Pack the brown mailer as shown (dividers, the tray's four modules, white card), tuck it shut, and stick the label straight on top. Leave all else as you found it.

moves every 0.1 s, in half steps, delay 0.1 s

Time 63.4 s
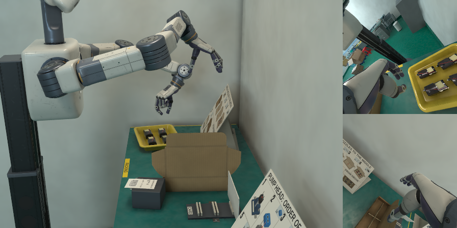C518 R532596680500600500599500513096t515488623i521606624m504606625r487607622l472604602e484562597 L488665757500600494594502533021t515471624i524436625m506435625r490459566l478460559e439593779

hold
L501498496
hold
L499502504501490499500t500510500i500490500m500490500
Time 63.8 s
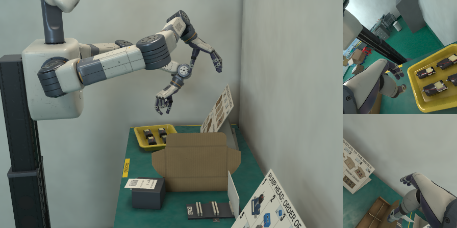C518 R532596679500600500599500513096t515488623i521606624m504606625r487607622l472604602e484562597 L488665757500600495594502533021t515471624i524436625m506435625r490459566l478460559e439593779

L498508511508468494500t500522500i500479500m500481500
L496512516512448490500t500532500i500469501m500474501
L495510517514440488500t500531499i499472500m500470500
L496510516515440490500m500477500
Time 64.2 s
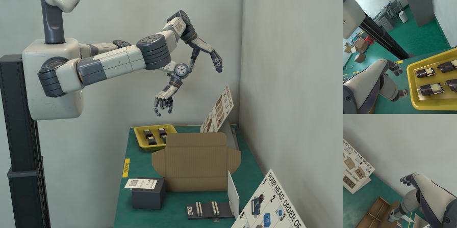C518 R532596680500600500599500513096t515488623i521606624m504606625r487607622l472604602e484562597 L488667760505600502581494558069t515496625i524410626m506414626r490459566l478460559e432593784

L499510516515440492500e463490523
L501512517515440495500i500495499m500495499
L501512517515440498500t500501500
L501512517517442499500
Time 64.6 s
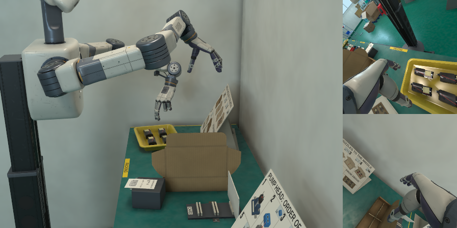C518 R532595680500600500599500513096t515488623i521606624m504606625r487607622l472604602e484562597 L488669764505598518546482587096t515511623i523396625m506395626r490459566l478460559e424592788

L501510517516442501500
L501512517514440502500
L502512518512440505500e486494506
L502512521510438507500e493492505
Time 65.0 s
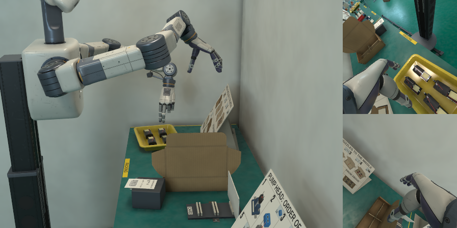C518 R531596680500600500599500513096t515488623i521606624m504606625r487607622l472604602e484563597 L488671769493596529504472596096t515511623i523395625m506395625r490459566l478460559e421591790

L505512521510438507500
L504512520509440508500
L502512521505440510500
L501512523500438508500
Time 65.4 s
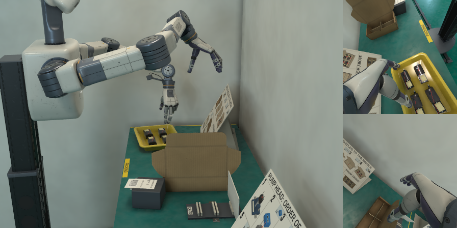C518 R532596680500600500599500513096t515488623i521606624m504606625r487607622l472604602e484563597 L488674773473592527463464586096t515511623i523395625m506395625r490459566l478460559e420591790

L502512524500438508500
L502512524499440507500e492496503
L501512525497438506500
L499510524496438502500
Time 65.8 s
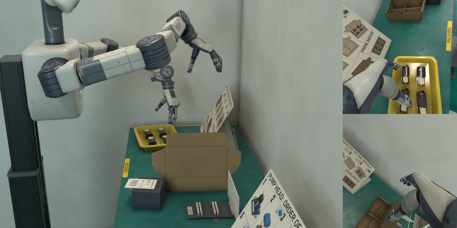C518 R532595680500600500599500513096t515488623i521606624m504606625r487607622l472604602e484562597 L487677778458590510430461560096t515511623i523395625m506395625r490459566l478460559e417592791

L497512524494438500500
L497510524493440499500
L498512526493440499500
L498512526493438496500
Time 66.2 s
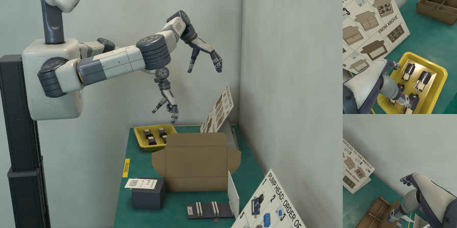C518 R531596680500600500599500513096t515488623i521606624m504606625r487607622l472604602e484563597 L487679782458590488412463528096t515511623i523395625m506395625r490459566l478460559e413592793

L495512523495438493500e465494511
L492512523497438492500e458488510
L494510524495438490500e459490509
L494510521497438489500
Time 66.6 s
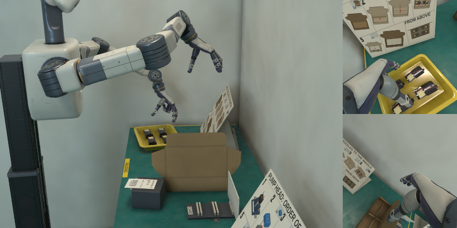C518 R532596680500600500599500513096t515488623i521606624m504606625r487607622l472604602e484562597 L487681786473591468407467486096t515511623i523395625m506395625r490459566l478460559e405591795

L494512521500438489500
L492512520502440489500
L495510517502442489500
L495510514502444489500e477510501
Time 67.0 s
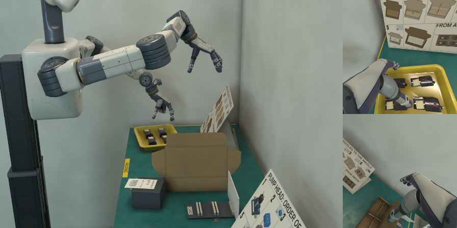C518 R532596680500600500599500513096t515488623i521606624m504606625r487607622l472604602e484562597 L486684791501592460423475441096t515511623i523395625m506395625r490459566l478460559e396590796

L495512514505444488500e479520499
L494512519508444488500
L496510519510442490500
L499510516511440488500
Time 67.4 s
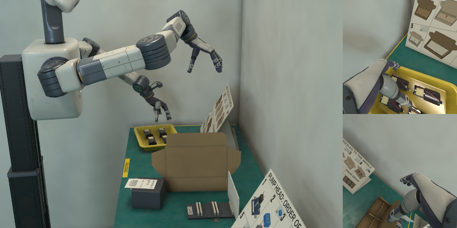C518 R531595680500600500599500513096t515488623i521606624m504606625r487607622l472604602e484562597 L485686795522592468449483416096t515511623i523395625m506395625r490459566l478460559e393593796

L498512514512438490500
L498512514514438491500
L498510514512442492500
L498510511511448494500
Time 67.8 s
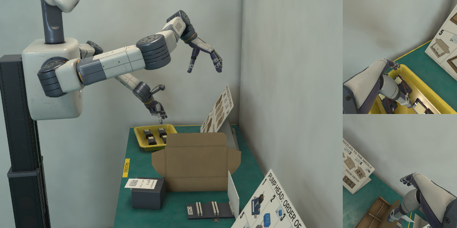C518 R531596680500600500599500513096t515488623i521606624m504606625r487607622l472604602e484562597 L485689799540591494496495400096t515511623i523395625m506395625r490459566l478460559e400599795

L500508508508464497500
L500504503506482500500
L499502501
hold
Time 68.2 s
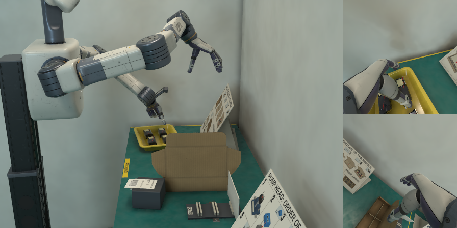C518 R532596680500600500599500513096t515488623i521606624m504606625r487607622l472604602e484562597 L485690801542591508519500402096t515511623i523395625m506395625r490459566l478460559e405602793

hold
hold
hold
hold
Le496510499
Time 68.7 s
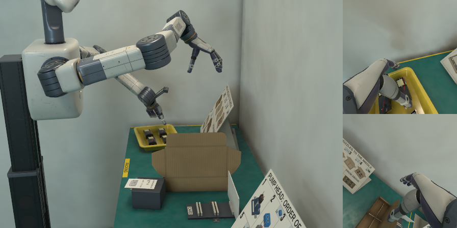C518 R532596680500600500599500513096t515488623i521606624m504606625r487607622l472604602e484562597 L485690801541591508519500402096t515511623i523395625m506395625r490459566l478460559e405602793

Le487518499
Le486522498
Le486520498
Le487522496
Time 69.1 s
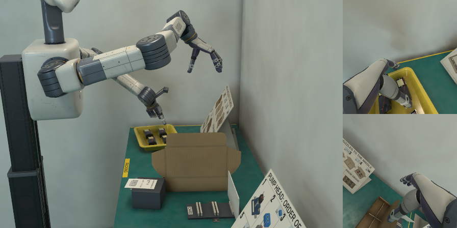C518 R531595680500600500599500513096t515488623i521606624m504606625r487607622l472604602e484562597 L485690801541591508519500402096t515511623i523395625m506395625r490459566l478460559e402606793

Le487522496
Le486526495
Le484528494
Le484526494
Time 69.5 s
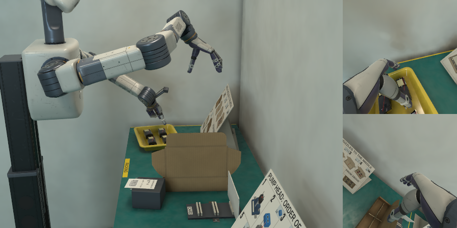C518 R532596680500600500599500513096t515488623i521606624m504606625r487607622l472604602e484562597 L485690801541591508519500402096t515511623i523395625m506395625r490459566l478460559e398611792

hold
hold
hold
L501504499
